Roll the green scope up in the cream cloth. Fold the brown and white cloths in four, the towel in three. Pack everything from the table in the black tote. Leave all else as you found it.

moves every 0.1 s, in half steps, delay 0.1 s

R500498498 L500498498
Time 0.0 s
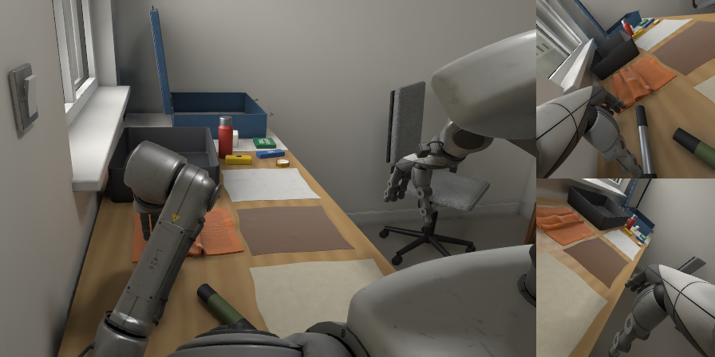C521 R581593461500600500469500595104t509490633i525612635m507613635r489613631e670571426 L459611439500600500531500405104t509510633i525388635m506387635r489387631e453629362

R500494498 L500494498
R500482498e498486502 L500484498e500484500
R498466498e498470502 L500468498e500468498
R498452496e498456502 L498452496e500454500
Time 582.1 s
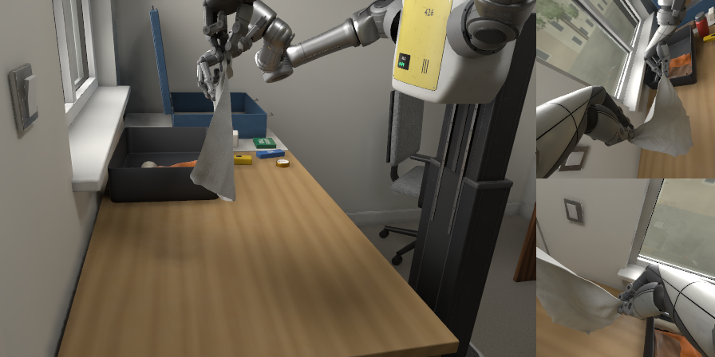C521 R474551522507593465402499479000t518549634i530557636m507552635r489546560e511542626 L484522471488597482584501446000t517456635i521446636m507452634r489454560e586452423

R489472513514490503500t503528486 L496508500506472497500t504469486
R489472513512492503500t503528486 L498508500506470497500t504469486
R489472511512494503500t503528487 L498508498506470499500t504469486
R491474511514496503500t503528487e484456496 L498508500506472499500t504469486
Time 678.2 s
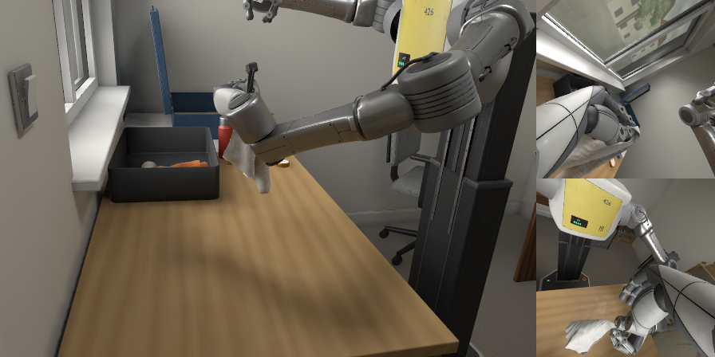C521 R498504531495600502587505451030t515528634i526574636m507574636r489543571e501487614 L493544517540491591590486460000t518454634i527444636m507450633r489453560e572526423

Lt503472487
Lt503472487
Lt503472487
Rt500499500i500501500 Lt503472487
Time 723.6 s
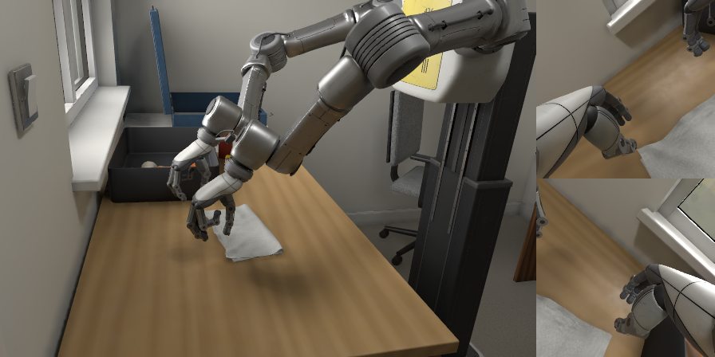C521 R458619528510599504406510467036t514524634i525577635m507577635r489543571e506531612 L479619476511599503596489525035t514475634i526424635m507424635r489456571e553512436

R508468503498500502500 L508470503i500498500m500498500
R508472505t500499500i500501500m500501500 L510470503t500501500
R510474503500500502500m500501500 L510472503
R510478503 L508478505
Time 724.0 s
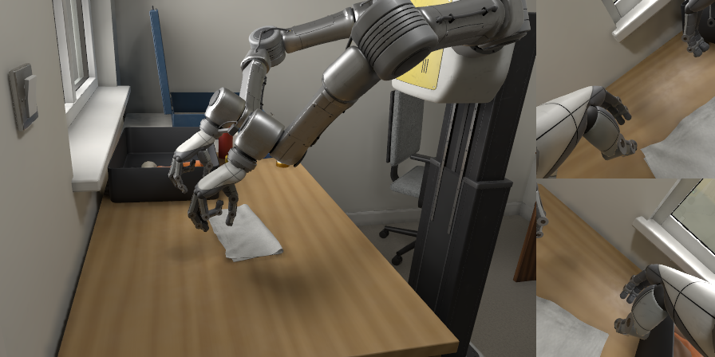C521 R459613528508600503406509467038t514524634i525578635m507578635r489543571e505528615 L481613476509600503596491525038t514476634i526422635m507422635r489456571e555508433

R508482503 L508484503500500500500
R506488503 L506488503
hold
hold
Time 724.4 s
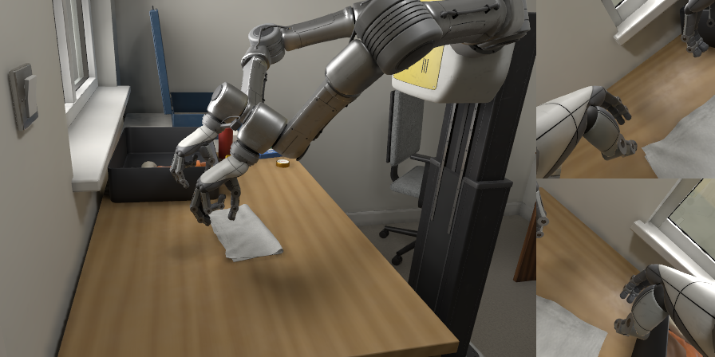C521 R460610528508600503406508467039t514523634i525578635m507579635r489543571e505526616 L482610477509600503596491525038t514477634i526422635m507422635r489456571e556505432

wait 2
R506498501500492500500t500499500i500502500m500501500 L508496499500504502500
R510498499500484500500t500498500i500503500m500502500 L513494495500508502500t500501500i500499500m500499500
R516498500500478502500t499496500i500504500m500503500 L517492490500514502500e509492489
R518498498498474502500t500498500i500502500m500502500e497490508 L521492488500516502500t500501500i500499500
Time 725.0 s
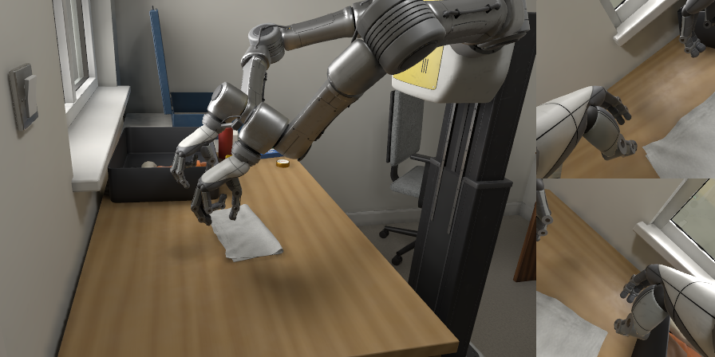C521 R461610528508600504408508462041t514523634i526580635m507580635r489543571e504525617 L482610476508600502597491522039t514477634i526422635m507421635r489456571e557505431

R520498498498470502500t499496500i500503500m500504500 L523490486500518502500t500501500i500499500m500499500
R522498496498466502500t500498500i500501500m500502500 L525490488500518500500t500501500
R525500494500466502500t499496500i500504500m500504500 L525492486500518500500t500502500i500499500m500499500
R523500494498468502500t500498500i500502500m500501500 L525490486500518502500
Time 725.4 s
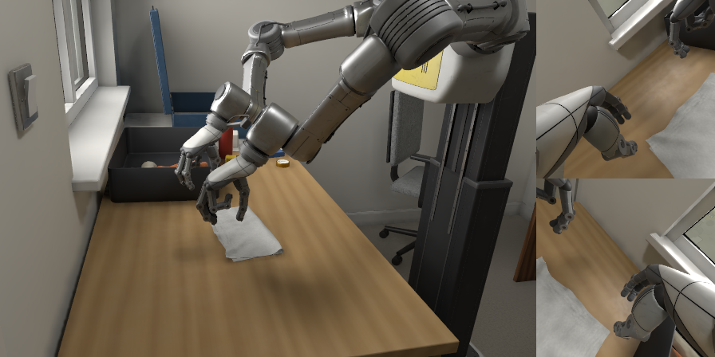C521 R465610527505600504418507443049t513519634i526583635m507584635r489543571e504523620 L487608473507600501599492510041t514478634i526420635m507420636r489456571e561502427

R523498492498468500500t499496500i500504500m500504500 L527492489500520502500t500502500i500498500m500498500
R525500492498468500500t500499500i500501500m500501500 L529492489500520502500i500499500m500499500
R525500490498466502500t499496500i500504500m500504500 L529490489500518502500t500502500i500498500m500498500
R527502493498466502500t500499500i500501500m500501500 L529490489500518502500t500501500
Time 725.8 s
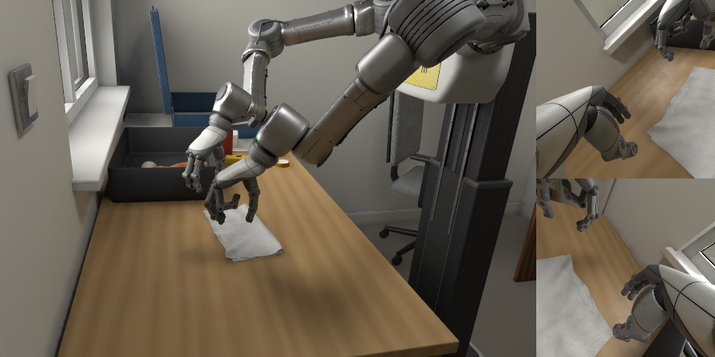C521 R469610525503600504433505426055t513515634i526587635m507587635r489543571e504521621 L492607471506600500600494496045t514480634i526419635m507419636r489456571e567501422

R527500493498468500500t499496500i500504500m500504500 L529492489500518500500t500502500i500498500m500498500
R527500491498468500500t500499500i500501500m500501500 L529492491502520500500t500501500
R527500489496468500500t499496500i500504500m500504500e492474477 L529492491502520502500t500502500i500498500m500498500
R529502487496468500500t500499500i500501500m500501500 L531492489500518502500i500499500m500499500
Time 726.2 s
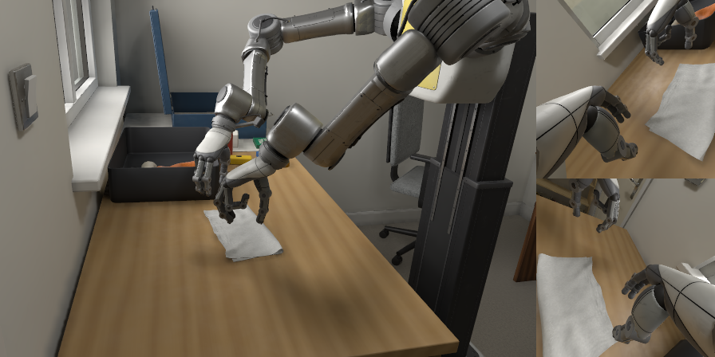C521 R474611523501600504453504412062t512512634i526590635m507590635r489543571e503519621 L497605468505600499598495483048t513481634i526417635m507417636r489456571e573499418

R534502485498468500500t499496500i500504500m500504500 L531492489500518502500t500503500i500498500m500498500
R538506482498468500500t500499500i500501500m500501500 L531490491502518500500t500501500i500499500m500499500
R538506480496466500500t499496500i500504500m500504500 L533492493502520500500t500503500i500497500m500497500
R540510478496466500500t500499500i500501500m500501500 L531492491500518502500t500501500i500499500m500499500
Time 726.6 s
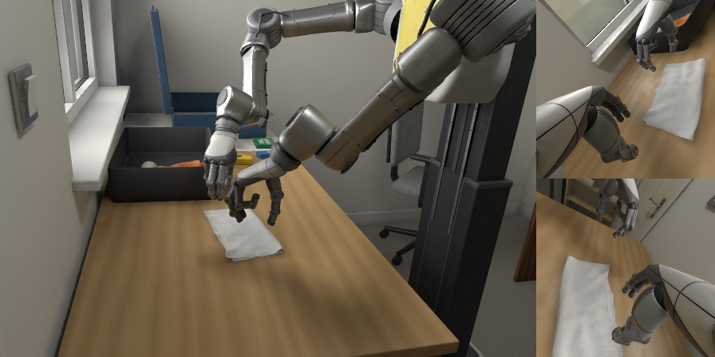C521 R480612519500600502475502403068t512509634i526593635m507593635r489543571e502513616 L503604466503600499595496470052t513484634i526415635m507415636r489456571e579497414

R538510478498468500500t499496500i500504500m500504500 L531492491500518502500t500503500i500497500m500497500
R538514480498468500500t500498500i500501500m500501500 L533492491502518500500t500501500i500499500m500499500
R536516482498468500500t499495500i500504500m500504500 L535492493502520500500t500503500i500497500m500497500
R532518483498468500500t500498500i500501500m500501500 L537492496500518502500t500501500i500499500m500499500
